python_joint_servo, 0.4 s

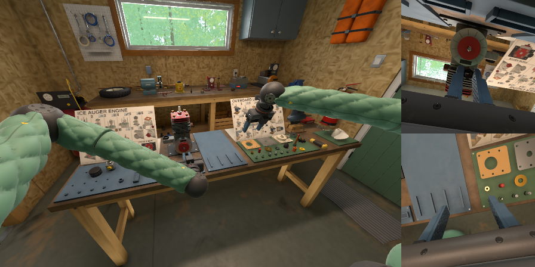R joints 122 77 -111 124 -94 80 -133, 662 -438 193, 35 0 -94, -1 -100 0, 70. L joints 99 13 -118 127 9 -107 -60, 666 -96 91, 99 -1 -15, 1 100 0, 16. Torso joints 523. Base. Camera 148 -29 517, 83 -22 -50, -26 -97 0
right.servo_j([2.124, 1.350, -1.945, 2.161, -1.644, 1.395, -2.327])
right.gripper.move(0.070)
left.servo_j([1.726, 0.229, -2.056, 2.217, 0.159, -1.871, -1.044])
left.gripper.move(0.016)
torso.move(0.523)
base.move(0.000, 0.000, 0.000)

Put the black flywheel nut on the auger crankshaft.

left.servo_j([1.719, 0.236, -2.067, 2.177, 0.143, -1.826, -1.046])
left.gripper.move(0.008)
